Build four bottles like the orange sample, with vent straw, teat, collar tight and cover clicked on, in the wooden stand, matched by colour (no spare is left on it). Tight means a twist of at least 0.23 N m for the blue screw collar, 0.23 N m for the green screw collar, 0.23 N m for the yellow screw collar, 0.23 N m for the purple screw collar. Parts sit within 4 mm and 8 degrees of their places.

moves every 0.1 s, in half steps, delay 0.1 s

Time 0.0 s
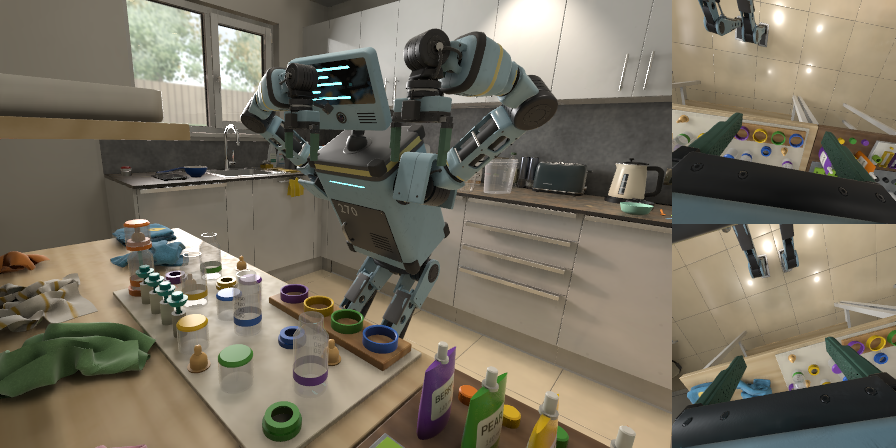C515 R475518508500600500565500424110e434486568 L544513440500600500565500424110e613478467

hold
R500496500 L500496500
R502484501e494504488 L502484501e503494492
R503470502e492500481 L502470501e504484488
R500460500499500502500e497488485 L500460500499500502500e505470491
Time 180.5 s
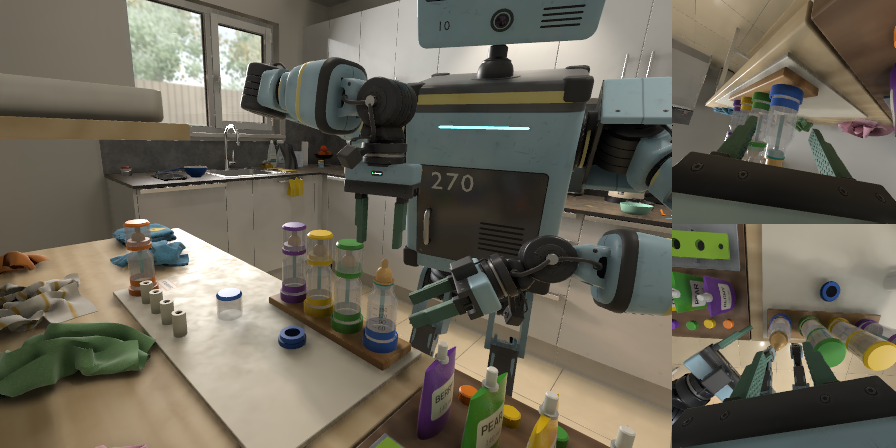C515 R517541388501600500412501547051e465480442 L535568385415550519478500402072e654539350

R408536514500466500500
R412558512500468500506e468534551
R416570513500470500500e474536546
R425574512499472502505e479540540
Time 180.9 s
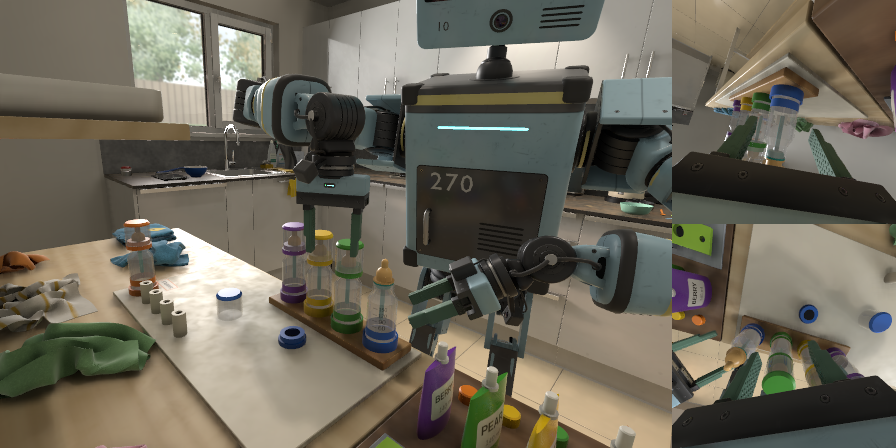C515 R497550391501600501403501524065e457485453 L535569385415550519478501402072e654540350

R436582511499476502500e485540532
R451594507500482500500e491544518
R466596504500488500500e498544503
R483592502499494502500e501542496
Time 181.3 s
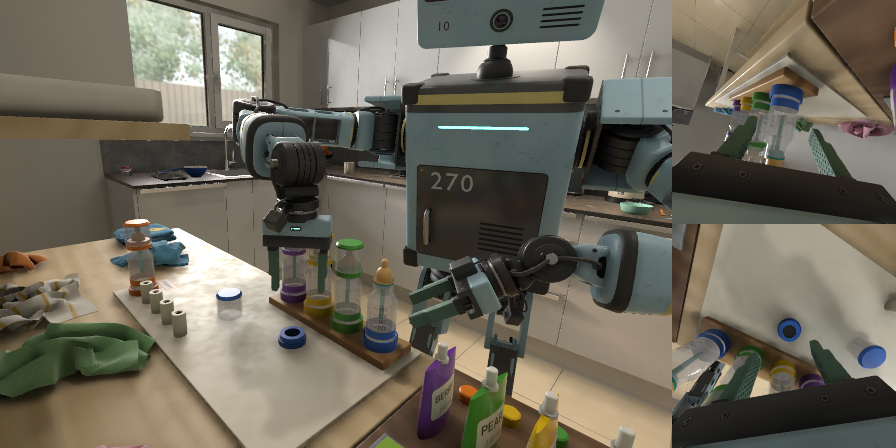C515 R485569393501600501400501508070e454494460 L535568385415550519479500402072e654539350

R492572501499496502500
R496546502
R497522500
R500506500
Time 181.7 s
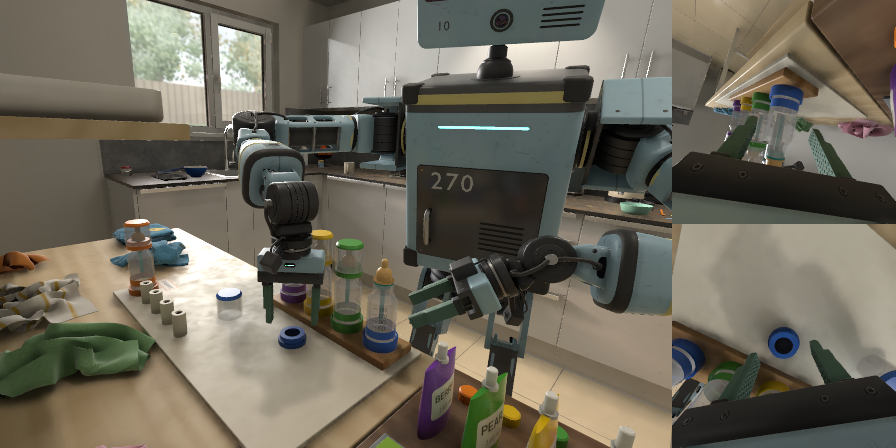C515 R483583394500600501400500505070e454502459 L535569385415550519479501402072e654539350

hold
hold
R500518500
R500536500
R500540500
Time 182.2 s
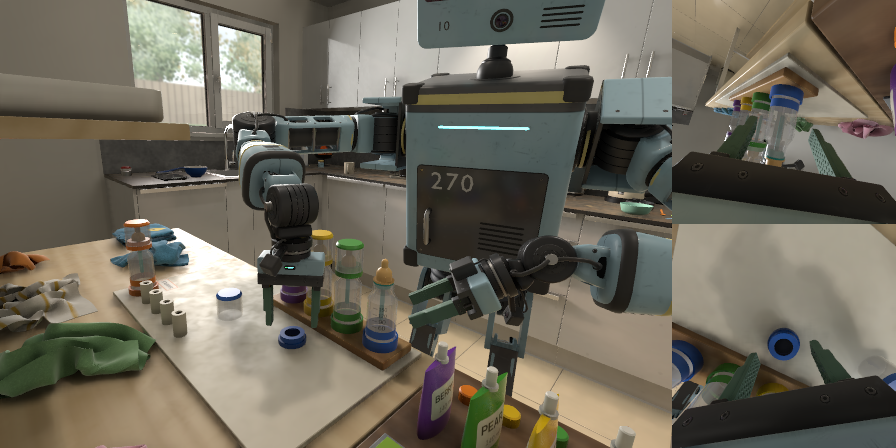C515 R483585394500600500400500505070e454503459 L535568385415550519479500402072e654539350

R500530500499500502474
R501518498
hold
R500502500
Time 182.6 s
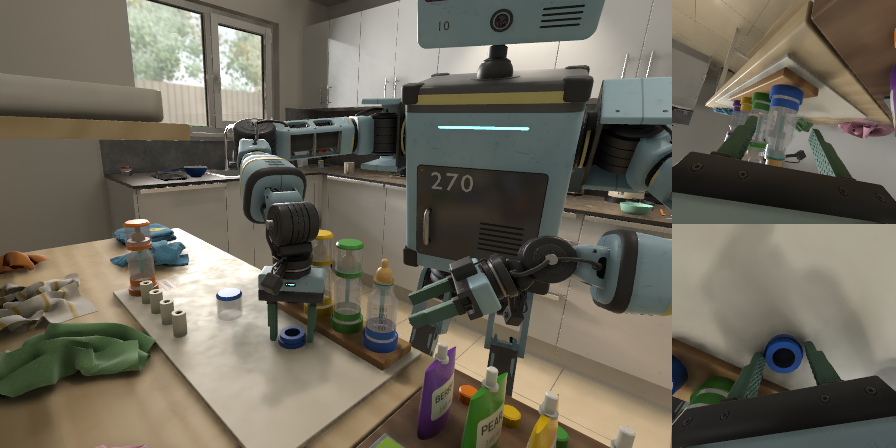C515 R483591394500600500400500505049e455506458 L535569385415550519479501402072e654539350

hold
R499502502501500498495
hold
hold
hold
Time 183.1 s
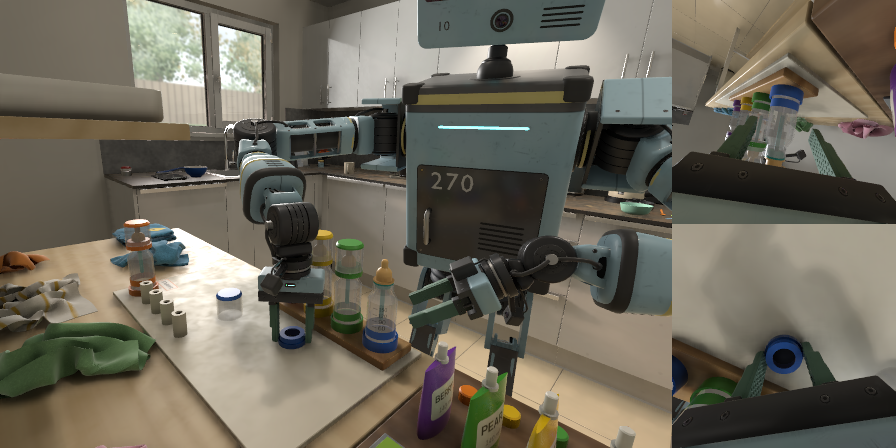C515 R483591394500600500400500505049e455506458 L535569385415550519479501402072e654539350

R502486497500500500500
R506468492500498500500
R518448476500492500500e505470481
R530434462500486500500
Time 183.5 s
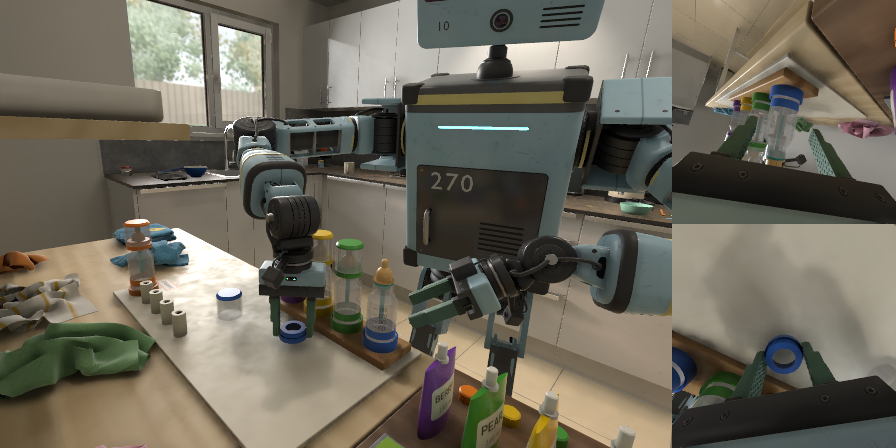C515 R484587392500600500400500503049e455505458 L534569385415550519479501402072e654539350

R537428453502484501500
R542426449500482500500 L497502500
R544426450500480500500 L483504505
R546422457500480500500 L466508511
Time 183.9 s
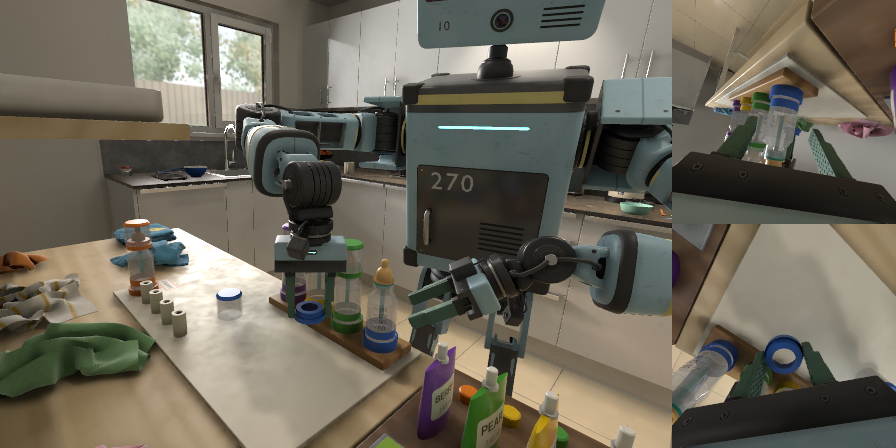C515 R492571382500600500400500490049e458498449 L534569385415550519479501402072e654540350

R551422477500480500500e520458468 L453518514
R555422498500480500500e516454480 L448526515
R560426517500480500500e512456491 L455526513
R563432529500480500500 L467518510499500502468
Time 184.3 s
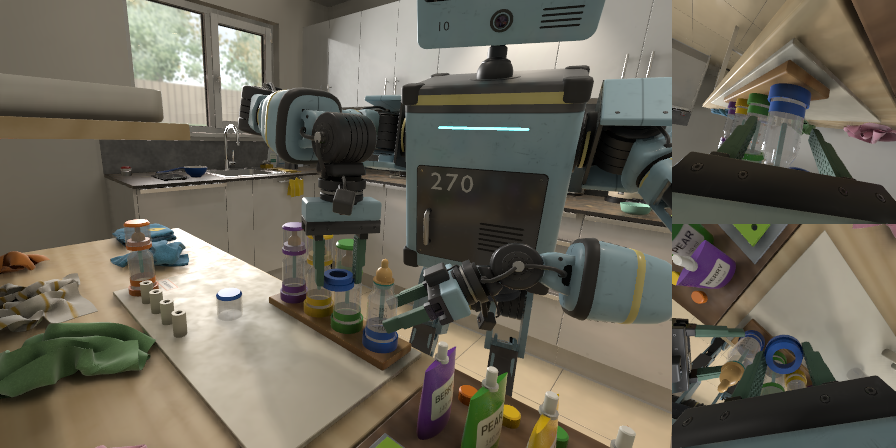C515 R504554378500600500403500475049e463489442 L524573387415550519478501402072e644544351

R568456536500478500500 L483510505
R570484534501478498500
R556500526501482498500
R535506517501490498500 L500500500
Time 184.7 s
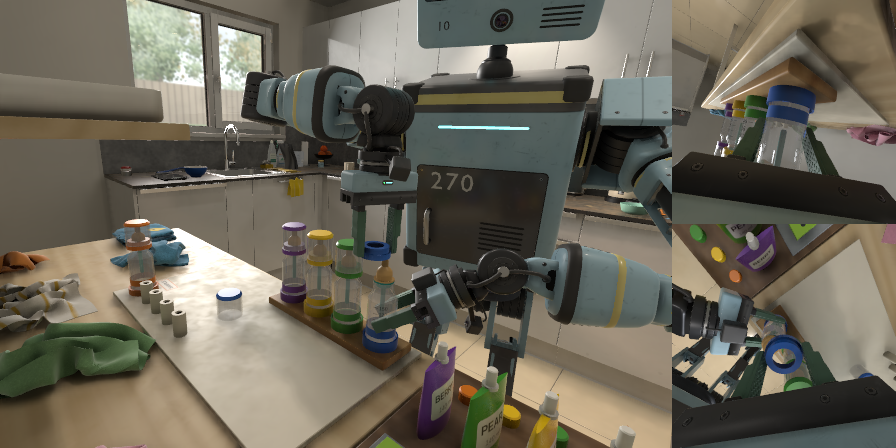C515 R519546386500600500409500460049e465484440 L520575388415549519478500402051e640546353

R515506510500496500500
R503502502500498500500
R500500500
hold
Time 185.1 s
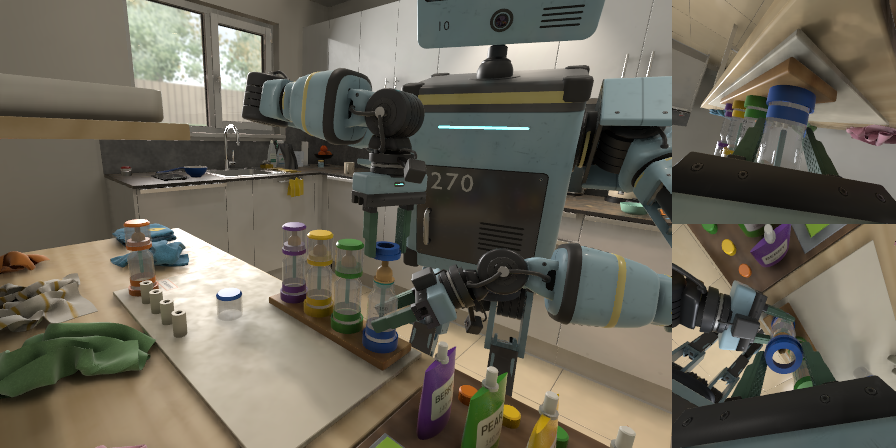C515 R522547387500600500410500456049e466484439 L520575388415549519478500402050e640546353

hold
R500502500500496500500
R502506501500490500500
R502510501500482500500
R500516503500476500500
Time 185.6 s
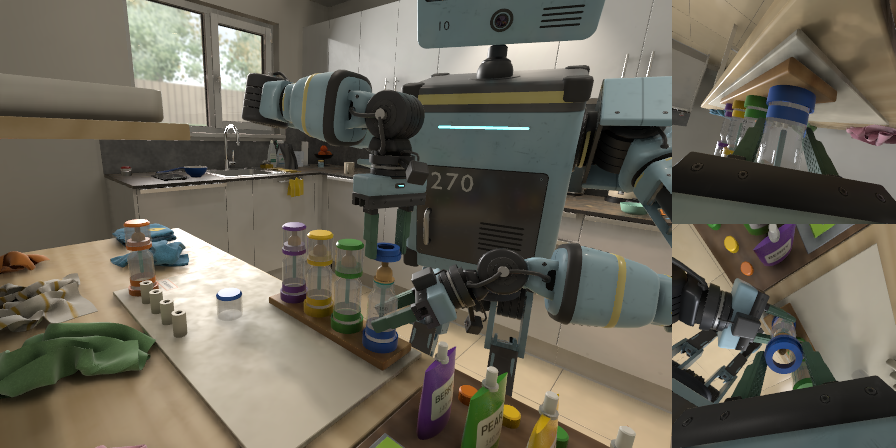C515 R522548387500600500412500452049e466485439 L520575388415549519478500402050e640546353

R500528503500480500500e500508497
R502538501500486500500
R500540500500492500500
R500536500
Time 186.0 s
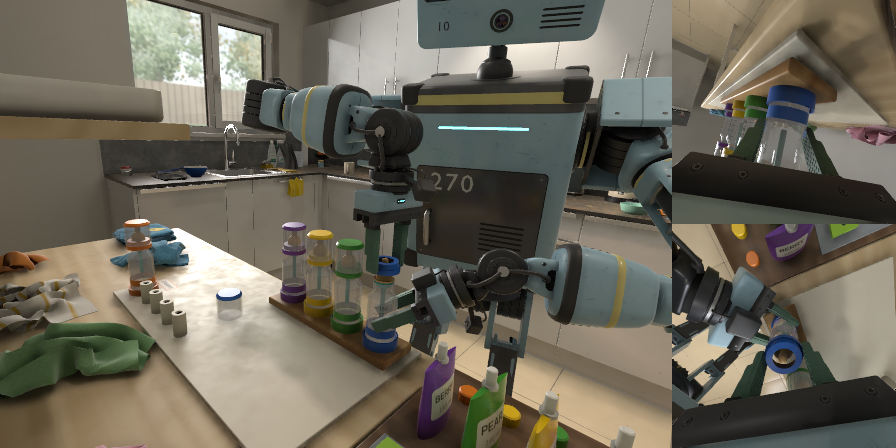C515 R522554388500600500420500440049e466487438 L520575388415549519478500402050e640547353

R500530500
R500522500500508500500
R500512500500544500500
R500504500500584500500e501498498 L500500500
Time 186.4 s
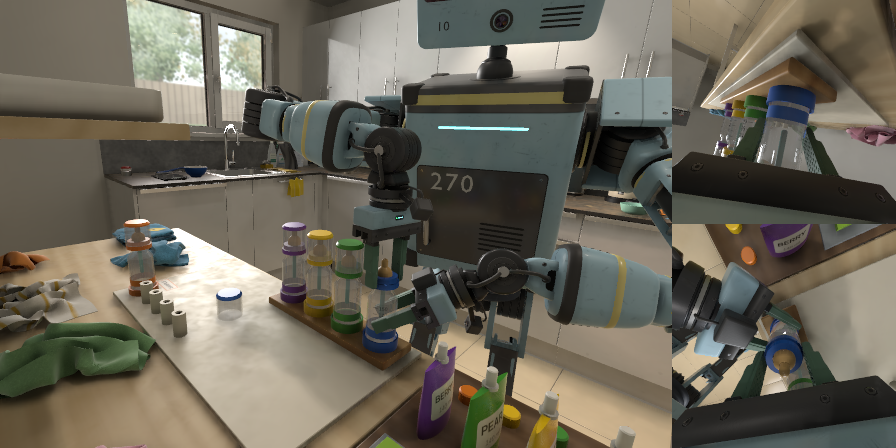C515 R522560388500600500416500445049e465491437 L520575388415549519479500402050e640547353

R500504500500604500500
R500504500500610500500
R500504500500610500500e500498500
R500504500498610499500
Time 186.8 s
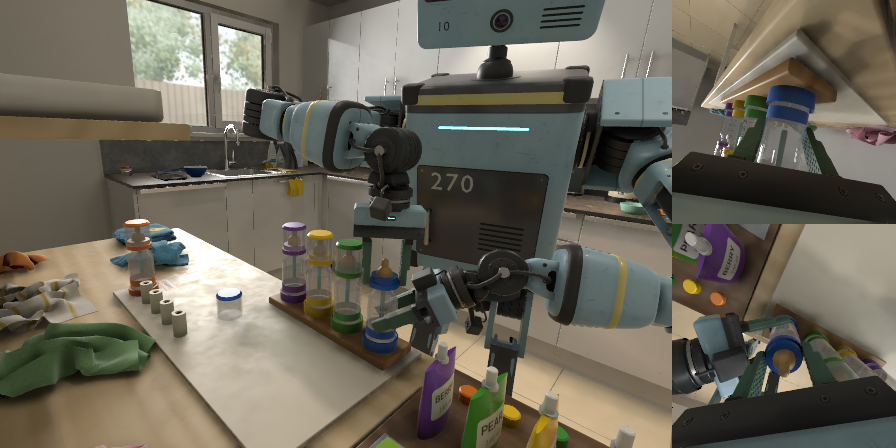C515 R522560388500600500402500519049e466491437 L520575388415549519478500402050e640547353

R500504500500608500500e500496500
R500504500501608498500
R500504500501610498500e501496498
R500504500500608500500
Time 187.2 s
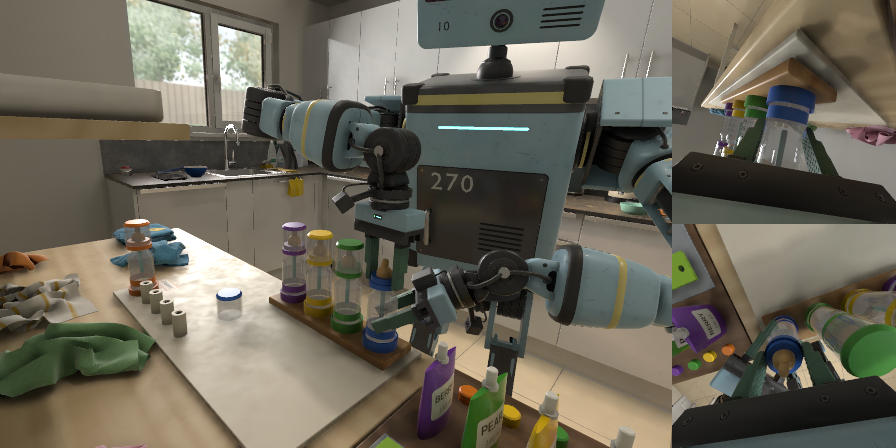C515 R522560388500600500446500584049e466490437 L520575388415549519479501402050e640547353

R500504500500608500500
R500504500498608499500e500498500
R500504500500610497500
R501504498501608498500
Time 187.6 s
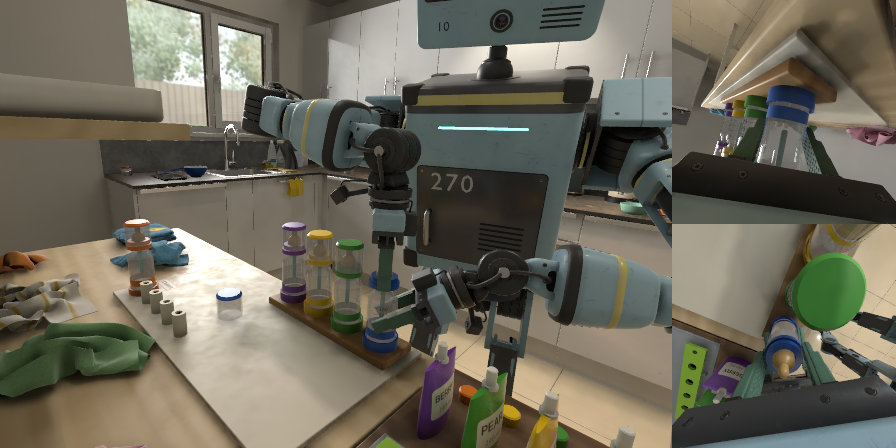C515 R522560388500600499524501597049e466489437 L520575388415549519479500402050e640547353

R501504498501608498500e502496497
R501504498498608499500
R500504500498610499500
R498504499498610499500e503498500
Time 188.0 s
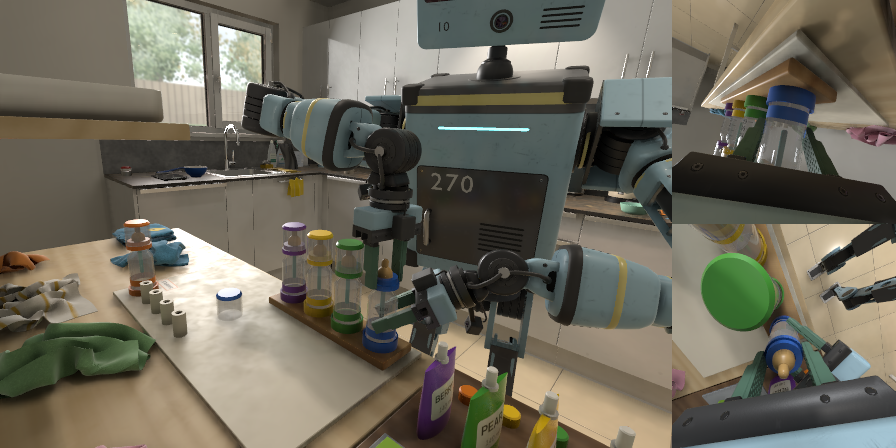C515 R522560388500600500587500549049e466489437 L520575388415549519479501402050e640547353

R500504497500608497500
R500504497501608498500
R500504500500610500500e502496497
R500504500500608500500
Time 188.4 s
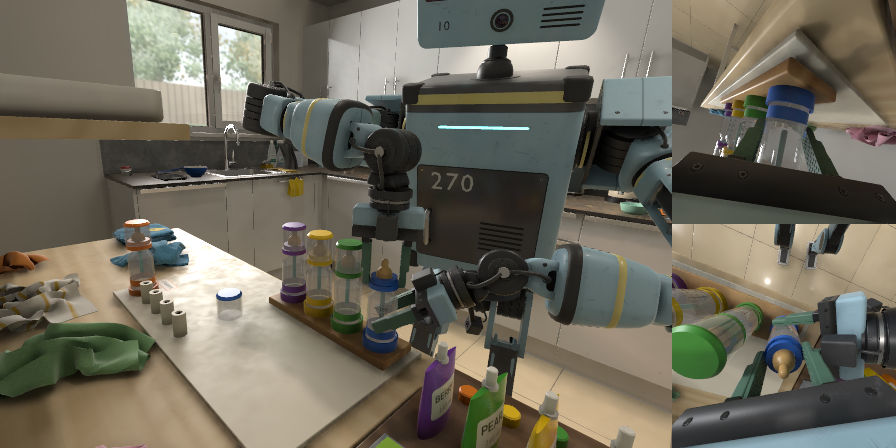C515 R522560388500600500595500470049e466489437 L520575388415549519479501402050e640546353

R498504499498608499500
R498504499500606500500e501496498
R498504499500608500500
R498504499500608500500e501494498
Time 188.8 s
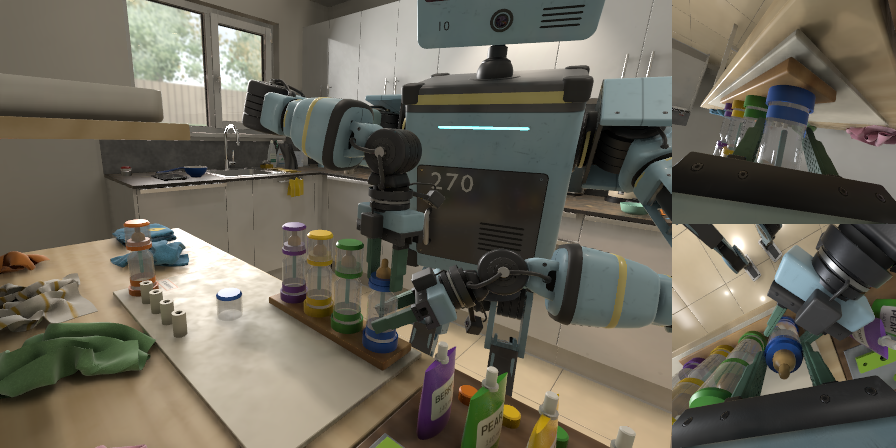C515 R522560388500600500544500410049e466488437 L520575388415549519479501402050e640546353

R498504499500608500500
R499504502500602500500
R499504502500564500500
R497504500500522500500
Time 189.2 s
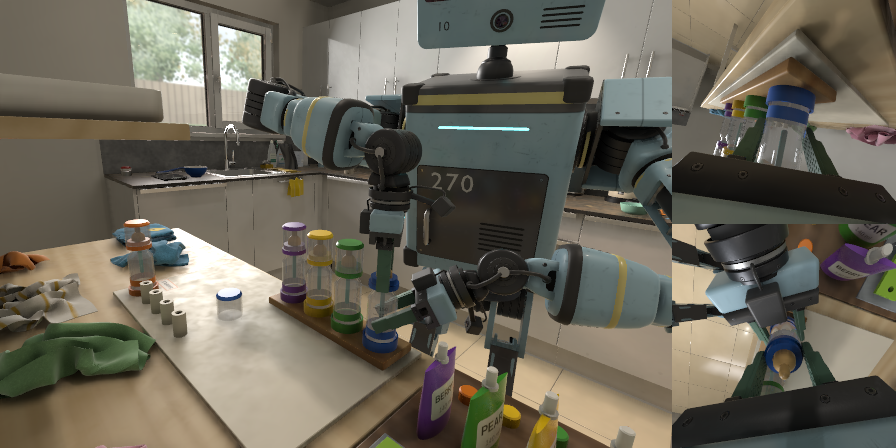C515 R522560388500600500471500404049e466487437 L520575388415549519479500402050e640547353

hold
hold
R500502500500500500511
R500500500500492500500
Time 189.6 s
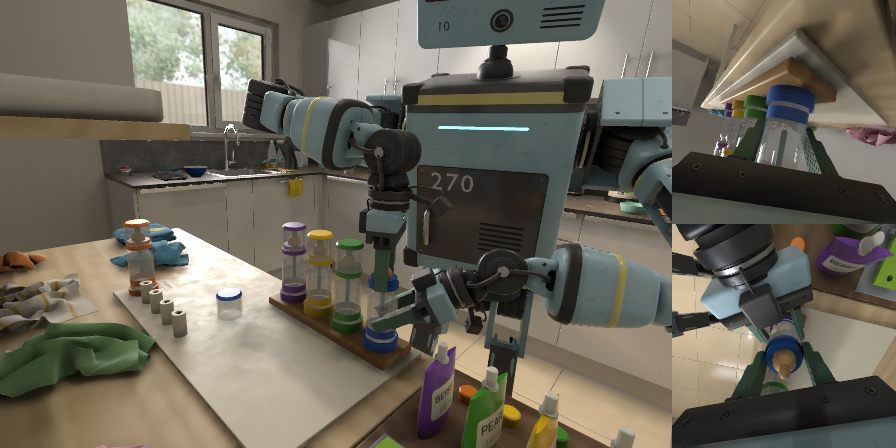C515 R522560388500600500467500406049e466487437 L520575388415549519479500402050e640546353

R500500500502456501500e501494498
R500500500500414503500
R500500500499396502500
R500500500500394500500e499502502
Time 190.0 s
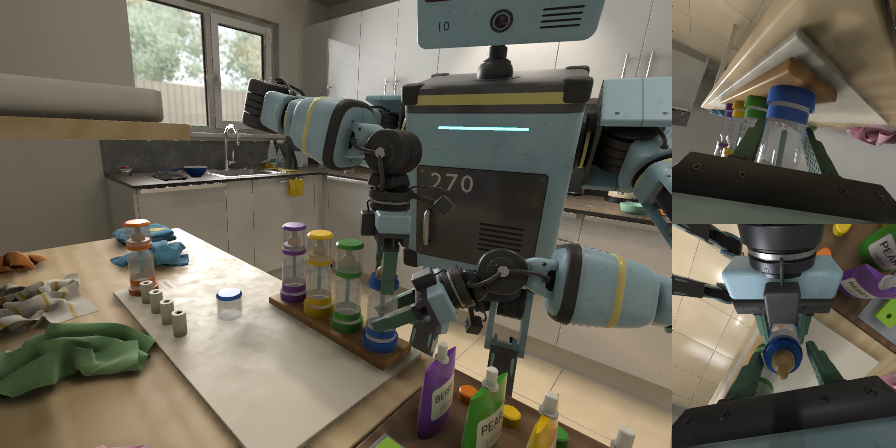C515 R522561388499600500510500400060e467487437 L520575388415549519478500402050e640547353

R498500499500392500500
R500500500500392500500
R500500500502392501500e500502500
R500500500500392503500
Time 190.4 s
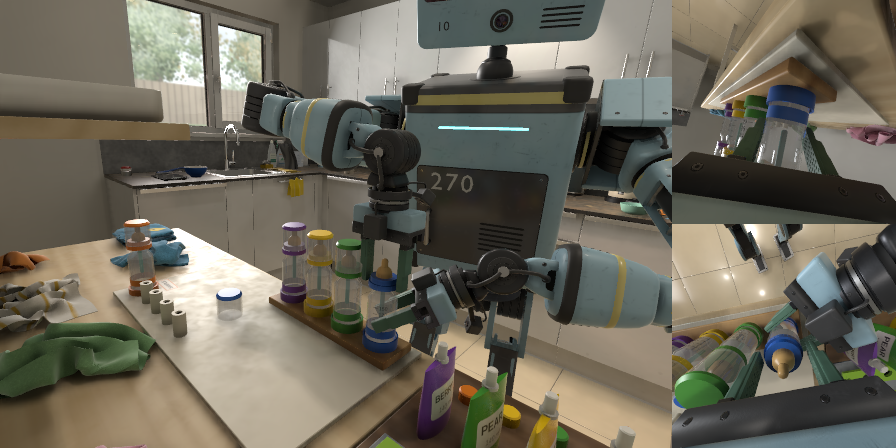C515 R522561388500600500579500439060e466488437 L520575388415549519478500402050e640547353

R500500500499394502500
R500502500500392500500e499502502
R500500500502392501500
R500500500500394503500
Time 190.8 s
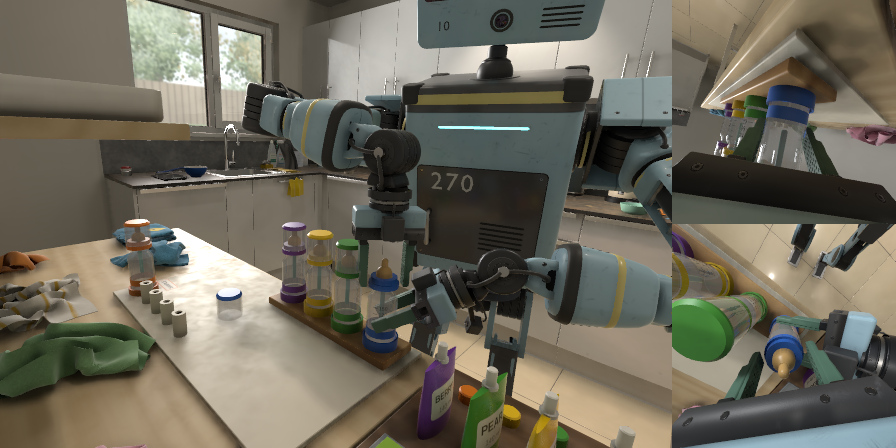C515 R522561388500600500599500516060e466489437 L520575388415549519478500402050e640546353

R500500500500392500500
R500500500500392500500e499500502
R500500500500394500500
R502500501499392502500
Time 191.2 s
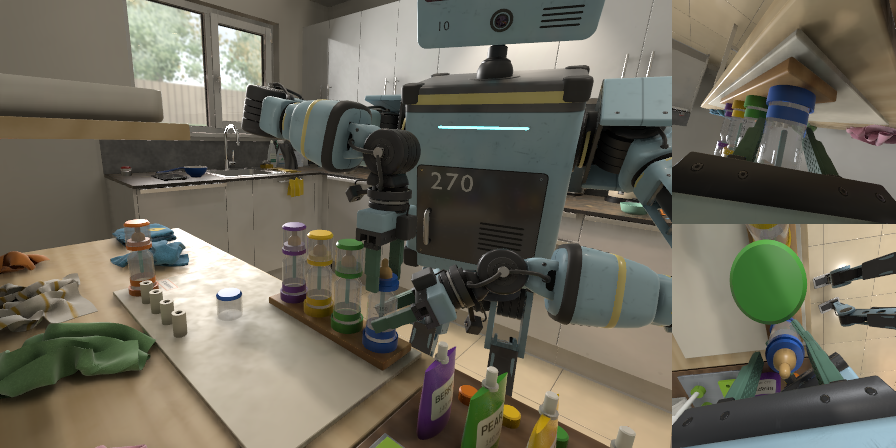C515 R522561388500600500555500583060e466490437 L520575388415549519478500402050e640546353

R500500500499394502500e500502500
R500500500502394501500
R500500500502394501500
R500502500500392500500e500500500
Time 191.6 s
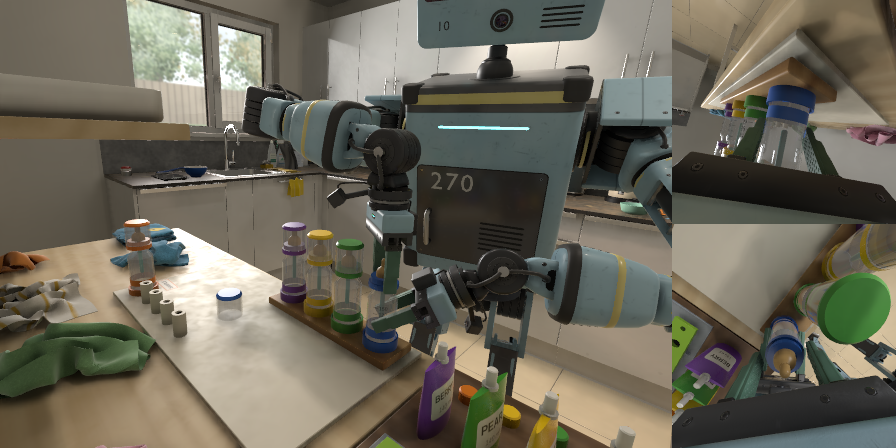C515 R522560388500600500478500597060e466490437 L520575388415549519478500402050e640546353

R500500500499392502500
R500500500499394502500
R500500500500394500500
R498500499500392500500e500498500
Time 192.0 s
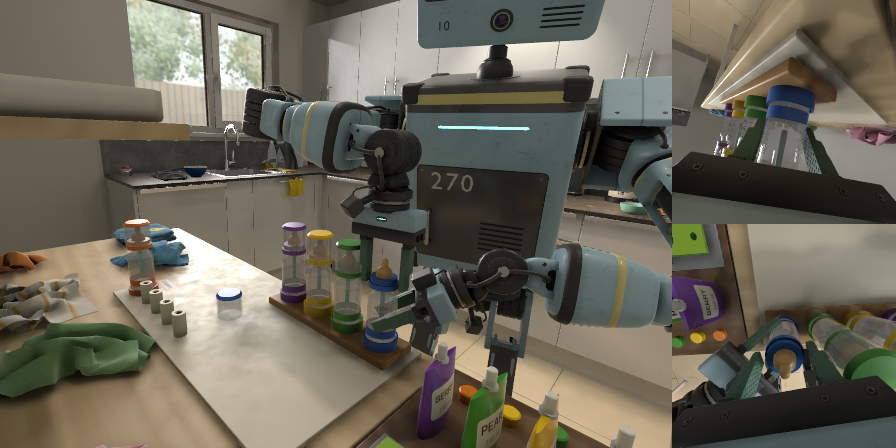C515 R522561388500600500414500551060e466491437 L520575388415549519478500402050e640546353

R500500500499392502500
R502500501499392502500
R499500502502392501500
R498500499502400501500e500498500
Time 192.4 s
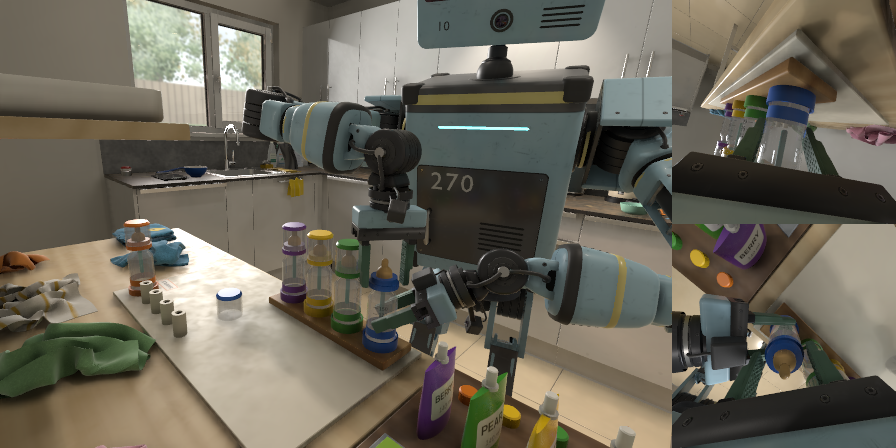C515 R522561388500600500404500471060e466491437 L520575388415549519478500402050e640547353

R501500498500438500500
R500500500500478500484
hold
R500502500500508500500
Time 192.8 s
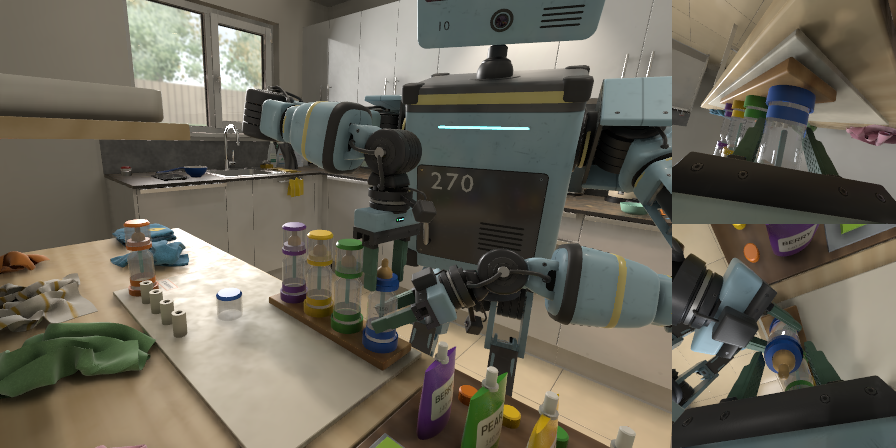C515 R522561388500600501422500437050e466491437 L520575388415549519479500402050e640546353

R500502500498544499500
R500502500498582499500
R500502500500598500500e501496498
R500502500500600500500
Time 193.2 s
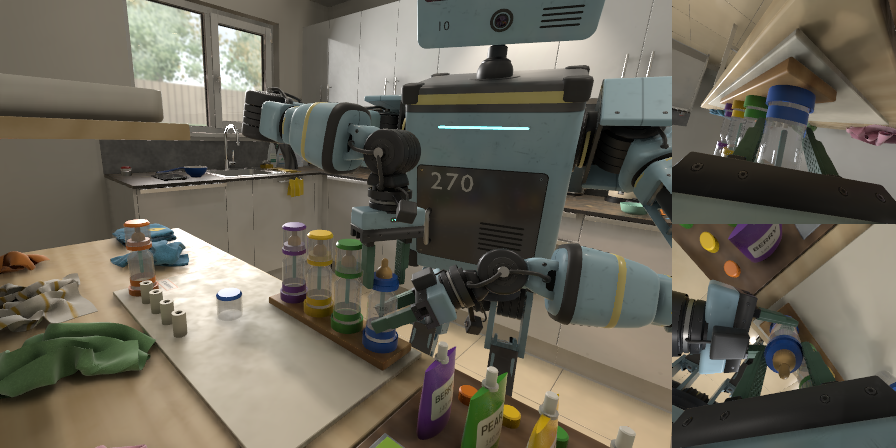C515 R522561388500600500403500474049e465492437 L520575388415549519478500402050e640546353

R500502500500600500500
R500502500500602500500e501496498
R500502500500602500500
R500502500500602500500
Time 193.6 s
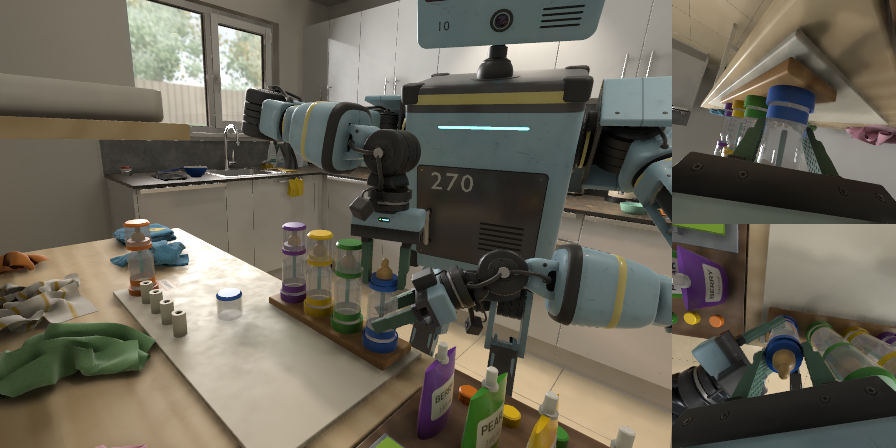C515 R522561388500600500413500549049e466491437 L520575388415549519478500402050e640547353

R500502500500600500500e501498498
R500502500500600500500
R500502500500600500500e501496498
R500502500501602498500
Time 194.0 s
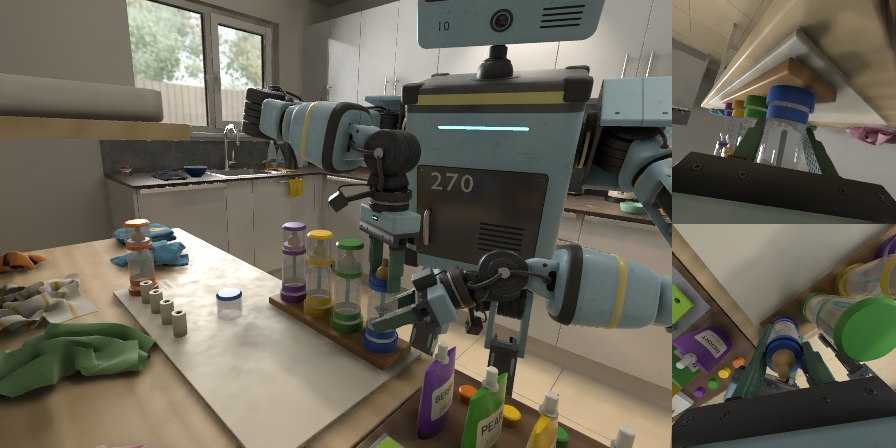C515 R522561388500600500471500596049e466491437 L520575388415549519478500402050e640547353

R500502500501602498500
R500502500500600500500e501496498
R500502500500602500500
R498502499501602498500 L500500500498500499500
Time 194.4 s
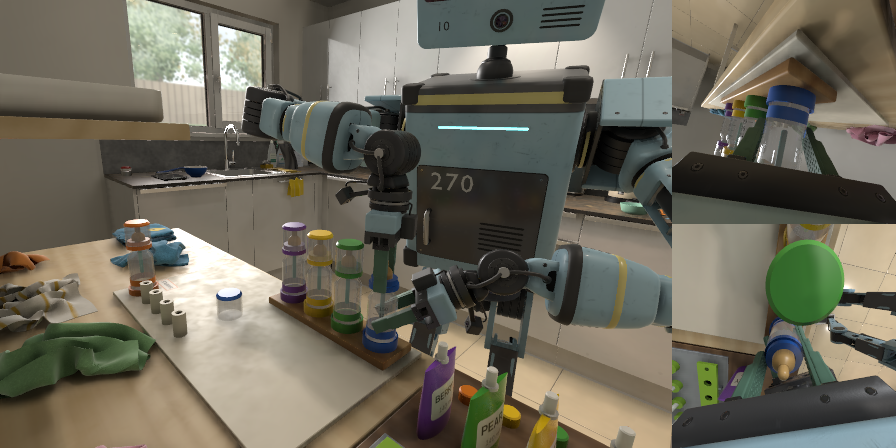C515 R522561388500600499546500589049e466490437 L520575388415549519478500402050e640547353

R498502499501602498500e501496498
R498502499500602500500
R501502498500600500500
R501502498500602500500e501498498
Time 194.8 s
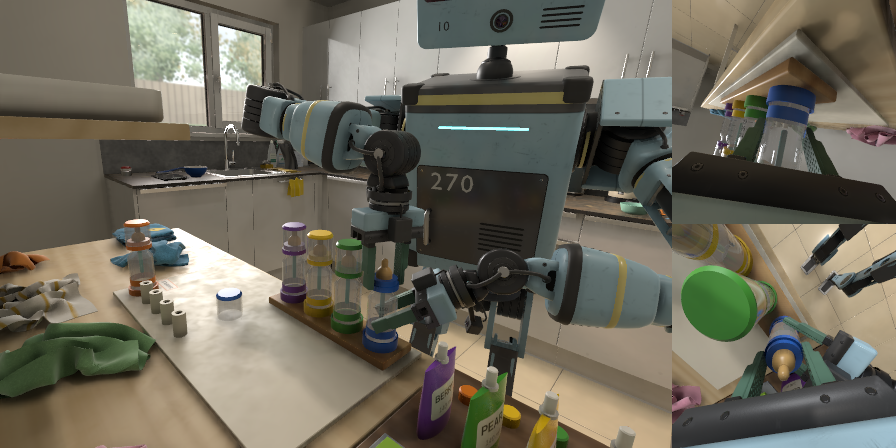C515 R522561388500600500595500532049e466490437 L520575388415549519478501402050e640546353

R498502499500600500500
R498502499500602500500
R498502499500604500500e501496498
R500502500498604499500
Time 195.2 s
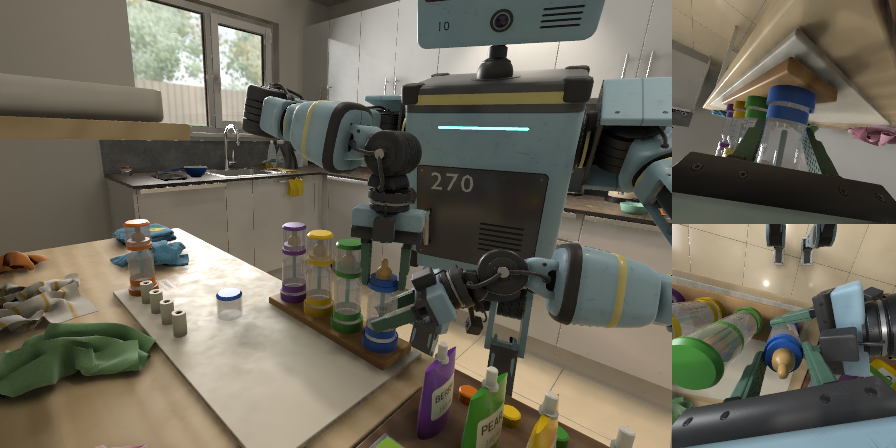C515 R522561388500600500591500458051e466490437 L520575388415549520477500403050e639546352

R500502500498604499500
R500502500500596500500e501496498
R500500500500562500500
R501500498500524500492
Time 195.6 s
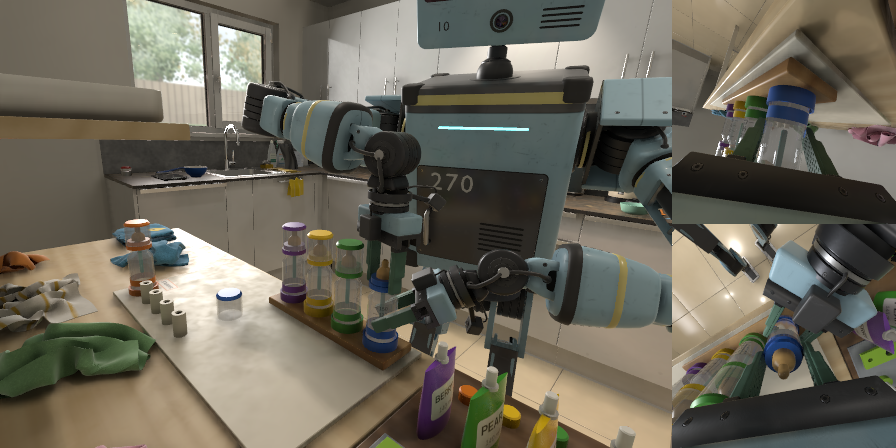C515 R522561388499600500542500409051e466489437 L520575388415549520477500403050e640546352

hold
R500500500500502500504
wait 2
R501500498500534500500
R501500498501562498500
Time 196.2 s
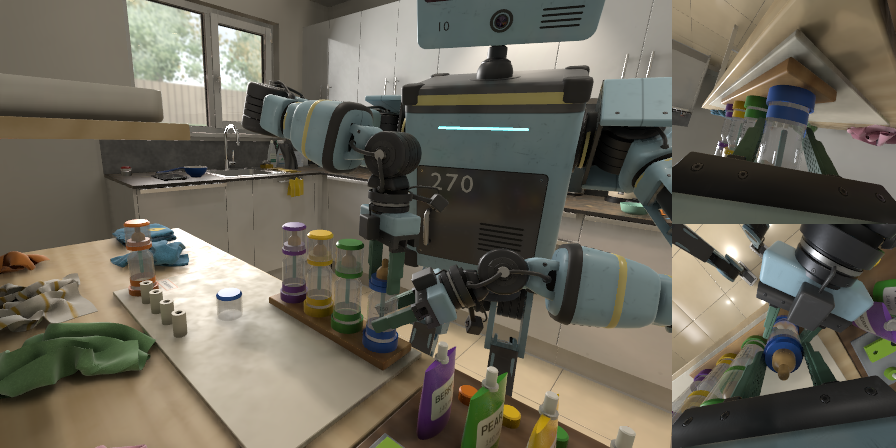C515 R522561388499600500538500407050e466489437 L520575388415549519478500402050e640546353

R500500500500546500500
R500500500498518499500
hold
hold
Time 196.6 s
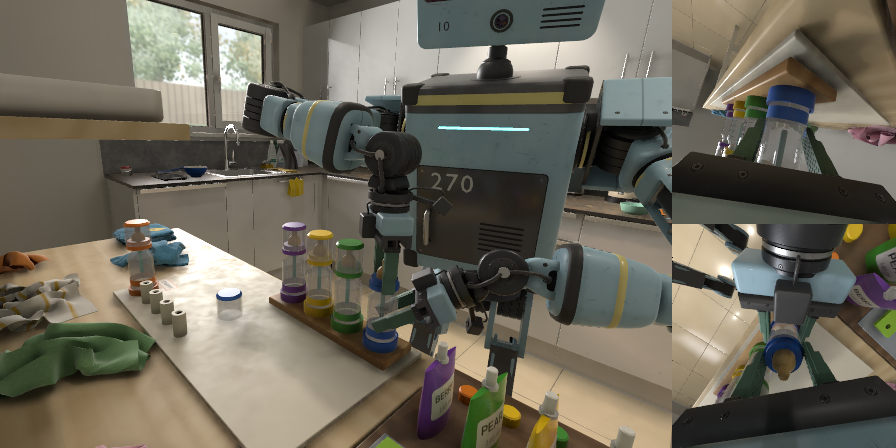C515 R522561388500600500510500400050e466489437 L521575388415549520477500403050e640546352

hold
hold
R501500498500502500510
hold
hold
